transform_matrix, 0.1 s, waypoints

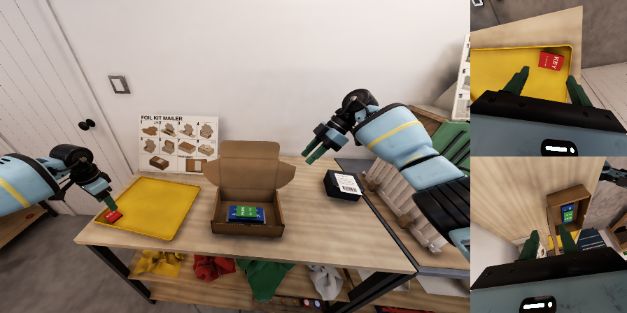R 632 -207 1087, -7 50 -86, -100 -2 7, 40. L 493 511 933, 1 0 -100, 40 92 0, 74. Base. Head 5 35. Camera 161 7 1404, 82 7 -57, 9 -100 0
right matrix: -0.021 -0.997 -0.072 0.632 -0.864 -0.019 0.503 -0.207 -0.502 0.073 -0.862 1.087; gripper: 0.040
left matrix: -0.918 0.397 0.009 0.493 0.397 0.918 -0.003 0.511 -0.009 0.000 -1.000 0.933; gripper: 0.074
base: 0.000 0.000 0.000
head: 0.087 0.611

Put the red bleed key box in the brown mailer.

right matrix: -0.010 -0.997 -0.072 0.633 -0.867 -0.027 0.498 -0.206 -0.499 0.067 -0.864 1.086
left matrix: -0.914 0.406 0.005 0.493 0.406 0.914 -0.001 0.512 -0.005 0.001 -1.000 0.871
head: 0.090 0.612
